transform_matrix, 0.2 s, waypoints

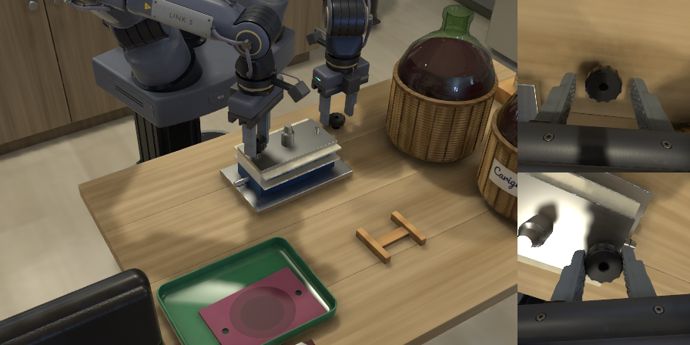R 493 -269 110, 0 0 -100, 25 -97 0, 34. L 470 -10 33, -1 0 -100, 22 98 0, 54. Camera 1163 -922 835, -54 53 -65, 70 71 0
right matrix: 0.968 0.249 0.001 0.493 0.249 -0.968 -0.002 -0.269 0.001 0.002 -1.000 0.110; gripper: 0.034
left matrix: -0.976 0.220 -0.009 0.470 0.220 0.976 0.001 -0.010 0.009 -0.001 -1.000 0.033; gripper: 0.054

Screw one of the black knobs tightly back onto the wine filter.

right matrix: 0.970 0.242 -0.006 0.492 0.242 -0.970 0.007 -0.268 -0.004 -0.009 -1.000 0.102; gripper: 0.024
left matrix: -0.975 0.223 0.002 0.470 0.223 0.975 -0.003 -0.010 -0.003 -0.002 -1.000 0.018; gripper: 0.022
